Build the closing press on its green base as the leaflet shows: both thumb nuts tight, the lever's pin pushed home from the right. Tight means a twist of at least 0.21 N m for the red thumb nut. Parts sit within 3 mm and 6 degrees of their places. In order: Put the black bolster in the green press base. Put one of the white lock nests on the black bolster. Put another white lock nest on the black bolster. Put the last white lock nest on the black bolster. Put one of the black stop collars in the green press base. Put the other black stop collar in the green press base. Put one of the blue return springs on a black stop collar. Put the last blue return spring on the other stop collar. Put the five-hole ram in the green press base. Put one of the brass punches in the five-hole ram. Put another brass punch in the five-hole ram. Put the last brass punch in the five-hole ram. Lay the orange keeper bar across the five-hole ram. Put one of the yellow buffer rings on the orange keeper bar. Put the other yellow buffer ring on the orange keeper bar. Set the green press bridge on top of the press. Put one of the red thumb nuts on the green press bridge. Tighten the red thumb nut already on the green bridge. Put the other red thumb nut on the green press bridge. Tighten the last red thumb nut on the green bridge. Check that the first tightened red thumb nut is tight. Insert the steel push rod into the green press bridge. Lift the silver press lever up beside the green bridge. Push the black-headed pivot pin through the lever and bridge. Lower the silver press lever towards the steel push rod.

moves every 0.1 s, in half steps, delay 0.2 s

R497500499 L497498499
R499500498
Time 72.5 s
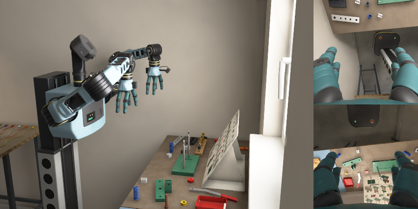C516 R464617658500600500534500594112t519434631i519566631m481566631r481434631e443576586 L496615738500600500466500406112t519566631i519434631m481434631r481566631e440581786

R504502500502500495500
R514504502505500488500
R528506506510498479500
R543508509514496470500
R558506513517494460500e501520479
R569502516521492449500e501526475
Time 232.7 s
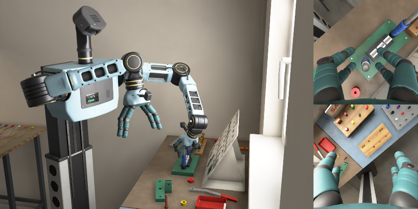C516 R485601530509598485417500444112t519434631i519566631m481566631r481434631e407565523 L531675661472584546586500551043t519530631i519470631m481470631r481529631e527585696

L524410472477546490500
L539398489465566489500
L558392499459576490500
L575390506458578493500
L580400506461572495500
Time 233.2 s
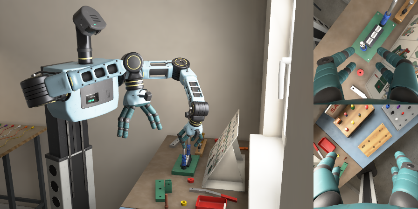C516 R485601530509598486417500444112t519434631i519566631m481566631r481434631e407565523 L537659653485590541595501532043t519530631i519470631m481470631r481530631e527578698

L571420506470558498500
L552442505479540499500
L529466503488522499500
hold
L503494501497504499500
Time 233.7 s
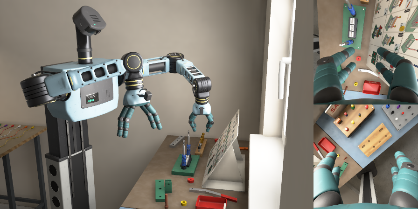C516 R485601530509598485417500444112t519434631i519566631m481566631r481434631e407565523 L552641653502598520599501487043t519530631i519470631m481470631r481530631e522573712

hold
L498498501
hold
B500502507
B499506521
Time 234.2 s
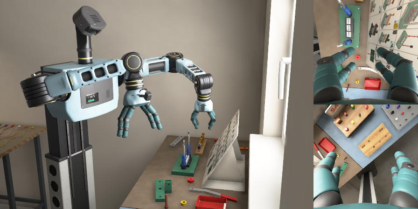C516 R485601530509598485417500444112t519434631i519566631m481566631r481434631e407565523 L554639653503599517598500482043t519530631i519470631m481470631r481530631e521573714

B497510537
B496514551
B496517561
B495519565
B495519565
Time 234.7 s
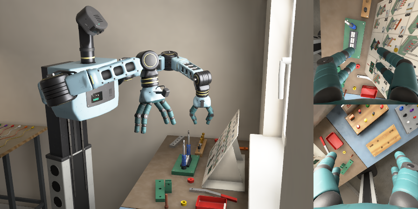C516 R504601549512598487426500432112t519434631i519566631m481566631r481434631e428565530 L553639681500598517600500498043t519530631i519470631m481470631r481530631e512573736

B495517561
B496514551
B497510538
B499506522
hold
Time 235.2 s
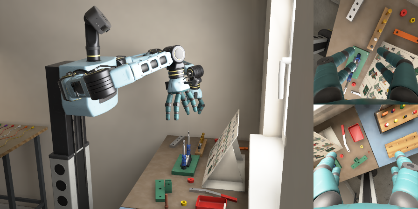C516 R524601578514598489441499419112t519434631i519566631m481566631r481434631e451565542 L546639717497599517599500517043t519530631i519470631m481470631r481530631e496573760

hold
hold
hold
hold
hold
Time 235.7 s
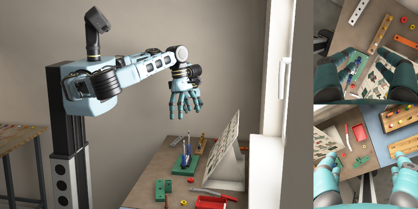C516 R526601580514599490443500418112t519434631i519566631m481566631r481434631e456565545 L545639720496598517598500520043t519530631i519470631m481470631r481530631e493573764

hold
hold
L491516514497506499500
L486538534497514499500
L477566559495524498500
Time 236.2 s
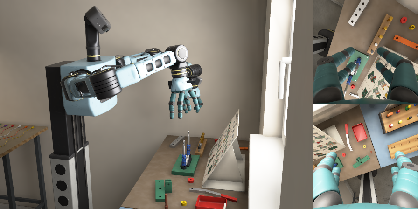C516 R526601581514598490443500418112t519434631i519566631m481566631r481434631e456565545 L545639720497599517598500519043t519530631i519470631m481470631r481530631e493573764

L471586576493530499500
L466600587490536498500
L464606595488538499500
L463610598488540499500
L463612598489540501500
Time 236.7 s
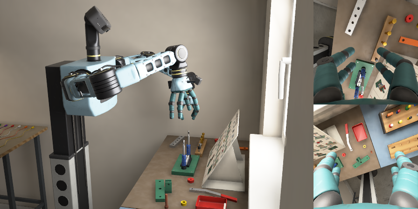C516 R526601581514598490443500418112t519434631i519566631m481566631r481434631e456565545 L540655733500599512600500501043t519530631i519470631m481470631r481530631e484578771

L464612600489540501500
L464612600489540501500
L465604594491538500500
L468594586493534499500
L475574569496528500500
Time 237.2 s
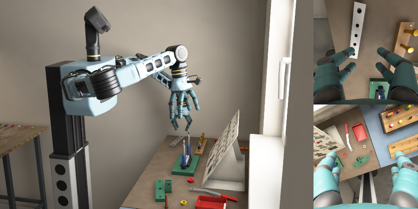C516 R526601581514598490443500418112t519434631i519566631m481566631r481434631e456565545 L534678753500600504596501473043t519530631i519470631m481470631r481530631e473583777

L481554550496520500500
L488530529
L493514513500506500500
hold
hold
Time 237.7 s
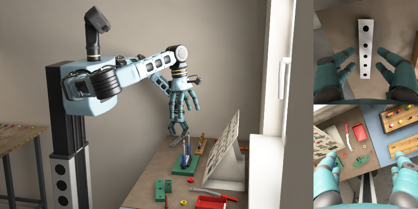C516 R526601581514598490443500418112t519434631i519566631m481566631r481434631e456565545 L530691764500600500591500458043t519530631i519470631m481470631r481530631e473585777

hold
L497520499
L498540496
L498548496
L498544496
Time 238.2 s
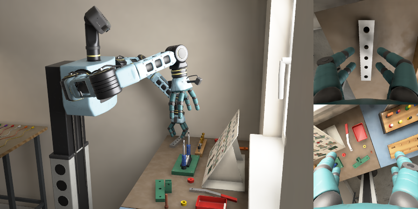C516 R526601581514598490443500418112t519434631i519566631m481566631r481434631e456565545 L530693765500600500590500457043t519530631i519470631m481470631r481530631e474585776

L499528498
L497514499
hold
hold
hold
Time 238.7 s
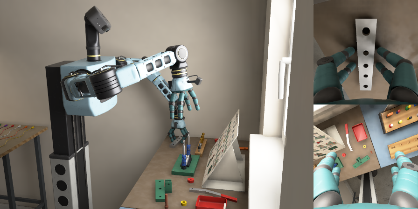C516 R526601581514598490443500418112t519434631i519566631m481566631r481434631e456565545 L530700764500600500590500457043t519530631i519470631m481470631r481530631e479588774

hold
Lt500489500i500511500m500511500r500489500
Lt500493499i500510499m500510499r500490498
Lt500496500i500504500m500503500r500496500
Lt500499500i500505500m500505500r500495500
Lt500490497i500513496m500512496r500487496
Lt500480493i500528488m500527489r500472488
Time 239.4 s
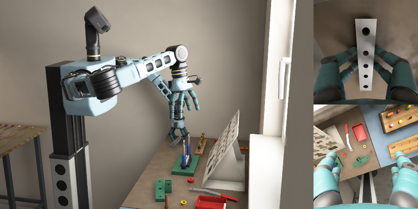C516 R526601581514598490443500418112t519434631i519566631m481566631r481434631e456565545 L530700764500600500590500457031t519524631i519477631m481477631r481524631e479588774

Lt500474489i500537480m500536481r500462480
Lt500477490i500535482m500534483r500465482
L498482496t500479491i500533483m500532484r500467484
L497458490t500480492i500532484m500531485r500469485
L500430469499498498500t500481492i500531485m500530485r500470485
L502410434499496498500m500530486r500470486
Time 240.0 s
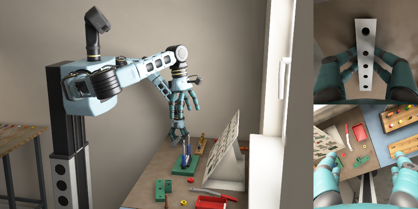C516 R526601581514598490443500418112t519434631i519566631m481566631r481434631e456565545 L530700764500600500590500457025t519521630i519479631m481479630r481521631e479588774

L506400402500494500500t500481493i500530486
L508396381500492500500
L508394372500492500500
L508394368500492500500
L505394367498492501500
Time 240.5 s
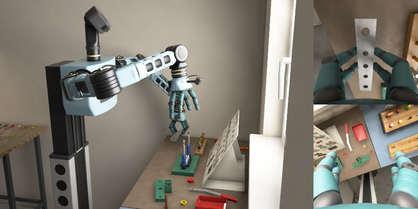C516 R526601581514598490443500418112t519434631i519566631m481566631r481434631e456565545 L530683751500600500592500460025t519521630i519479631m481479630r481521631e473584777

L505394367498492501500t500482493m500529487r500471487
L504396365499492503500
L506402359499492503500
L507418352498492501500
L507440343500490500500
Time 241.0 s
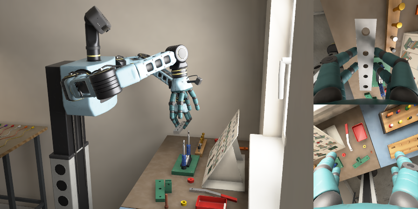C516 R526601581514598490443500418112t519434631i519566631m481566631r481434631e456565545 L533661722501600500594500466025t519521630i519479631m481479630r481521631e482581773

L507468343500490500500
L505496349500490500500
L503512370498492501500
L501518398497492499500e557506423
L499514433e537504445
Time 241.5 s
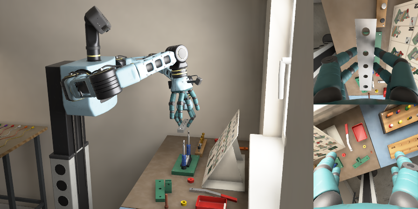C516 R526601581514598490443500418112t519434631i519566631m481566631r481434631e456565545 L535653692500600501596500472025t519521630i519479631m481479630r481521631e501581756

L499508462e521500467
hold
hold
hold
hold
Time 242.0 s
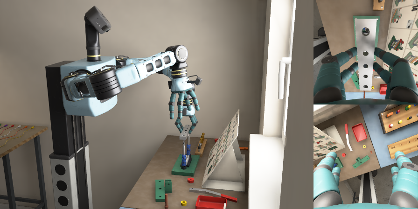C516 R526601580514598490443500418112t519434631i519566631m481566631r481434631e456565545 L535655681500600501597500475025t519521630i519479631m481479630r481521631e506581749

L501500502498500501500
L502504504
L502508504
L501512502498500501500
L500520500
L498530501
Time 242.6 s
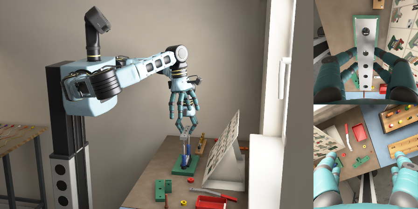C516 R526601581514598490443500418112t519434631i519566631m481566631r481434631e456565545 L536656681500600500597500475025t519521630i519479631m481479630r481521631e506581749

L498534501
L496534500
L498522501
hold
L497502499500500500500
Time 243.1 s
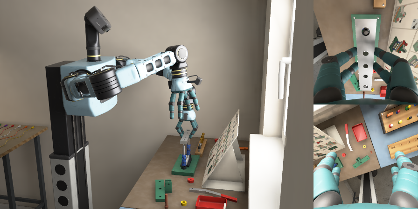C516 R526601581514598490443500418112t519434631i519566631m481566631r481434631e456565545 L536662681499600499597501475025t519521630i519479631m481479630r481521631e506584748

hold
hold
L498498501
hold
L498500501
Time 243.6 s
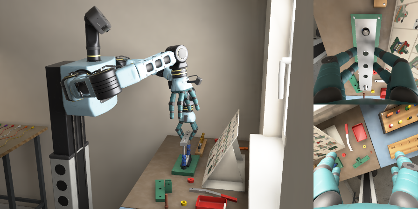C516 R526601581514598490443500418112t519434631i519566631m481566631r481434631e456565545 L536664681499600499597501475025t519521630i519479631m481479630r481521631e506585748

L497502499
L497506499
L497506499
L496506502
L496504502
hold
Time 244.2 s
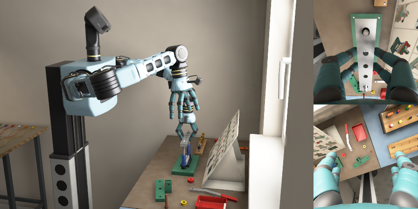C516 R526601581514598490443500418112t519434631i519566631m481566631r481434631e456565545 L536665681499600499597501475025t519521630i519479631m481479630r481521631e506585747

L498500501
hold
hold
L498516501
L498534501
L498546501t500482494i500530485m500529486
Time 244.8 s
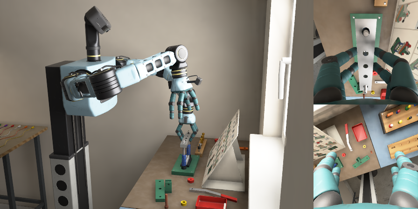C516 R526601581514598490443500418112t519434631i519566631m481566631r481434631e456565545 L536666681499600499597501475025t519521630i519479631m481479630r481521631e506586747

L498548501
L496540502
L498530501
L496516502
hold
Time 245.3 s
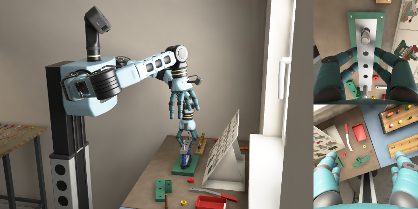C516 R526601581514598490443500418112t519434631i519566631m481566631r481434631e456565545 L536674681499600499597501475025t518521630i519479631m481479630r481521631e507589746

hold
Lt500483493i500529486r500472487
L498498501
hold
L498500501502500499500t500491498i500515495m500515495r500485495
Lt500500501i500501500m500501500r500500501
Lt500502500i500498500m500498500r500502500
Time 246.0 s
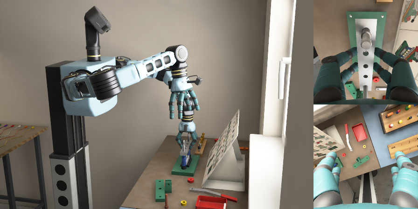C516 R526601580514598490443500418112t519434631i519566631m481566631r481434631e456565545 L536676681499600499597501475026t518521630i519479631m481479630r481521631e507590745

Lt500504500i500496500m500496500r500504500
Li500496500m500496500
Lt500503500r500503500
Li500497500m500497500
Lt500502500r500502500
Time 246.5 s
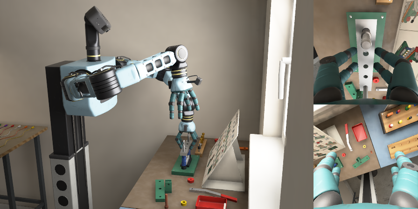C516 R526601581514598490443500418112t519434631i519566631m481566631r481434631e456565545 L536676681499600500597501475035t518526631i519475631m481475631r481526631e507590745

L498484501
L499460503498502501500i500499500m500499500
L504434521496508500500r500501500
L510412546492520502500
L522412577488530504500
L533434607488538506500e450468573
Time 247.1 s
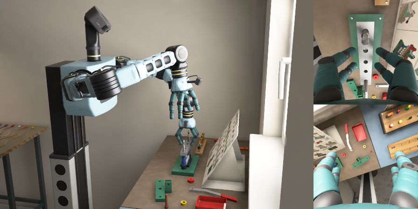C516 R526601580514598490443500418112t519434631i519566631m481566631r481434631e456565545 L537670683499600499596500473039t518528631i519473631m481473631r481527631e506588747

L545472623486540507500
L553514628486538507500
L557546628488536506500
L559562627489534506500
L557566624491532505500
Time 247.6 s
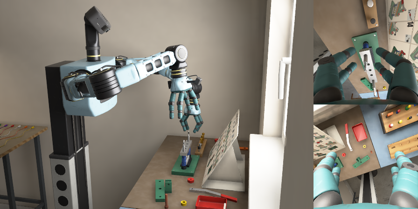C516 R526601581514598490443500418112t519434631i519566631m481566631r481434631e456565545 L546663706493599489585500447039t518528631i519472631m481473631r481528631e496584761

L553564615491528505500
L543554597493524504500
L534542575496518502500
L520528548498512501500
L510514524
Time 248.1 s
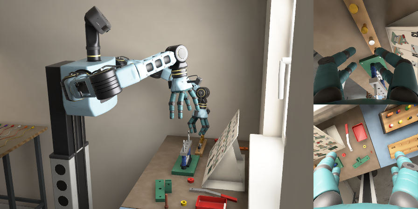C516 R526601581514598490443500418112t519434631i519566631m481566631r481434631e456565545 L556675727486598485574500433039t518528631i519472631m481473631r481528631e497589760

L503506510
hold
hold
L497498499
L497500499t500496500i500505500m500504500r500495500
L499516498
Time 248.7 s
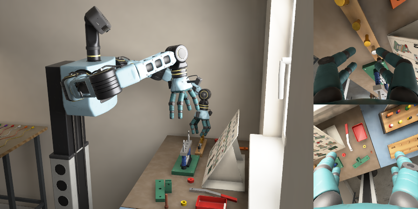C516 R526601581514598490443500418112t519434631i519566631m481566631r481434631e456565545 L558677732485598485572500430039t518528631i519472631m481473631r481528631e498591758

L501536497t500496500m500504500r500495500
L501544497t500496500i500504500m500504500r500496500
L501542497t500495499i500509498m500509498r500491498
L499528498t500498500i500502500m500502500r500498500
Lt500494498i500510497m500509497r500490497
